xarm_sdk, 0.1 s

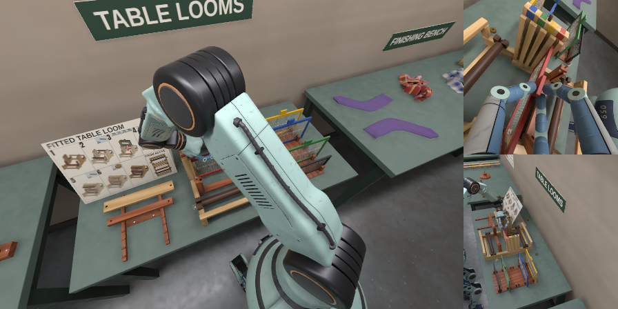R 440 5 210, -14 -75 -65, -99 17 1, 11, tips 0 -17 146, 9 7 144, -10 6 144. Base. Head -31 54. Camera 35 172 779, 50 -30 -81, -52 -86 0
arm.set_servo_cartesian([440.2, 4.6, 210.0, 178.9, -49.4, -98.8])
arm.set_gripper_position(67)
arm.move_thumb(0.0, -17.2, 145.7)
arm.move_index(9.4, 6.7, 144.1)
arm.move_middle(-10.3, 6.5, 144.2)
base.move(0.0, 0.0, 0.0)
head.move(-31.2, 54.2)

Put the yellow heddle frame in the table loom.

arm.set_gripper_position(111)
arm.move_thumb(0.0, -17.7, 146.7)
arm.move_index(14.3, 8.3, 145.6)
arm.move_middle(-14.5, 8.2, 145.7)
base.move(0.0, 0.3, 0.0)
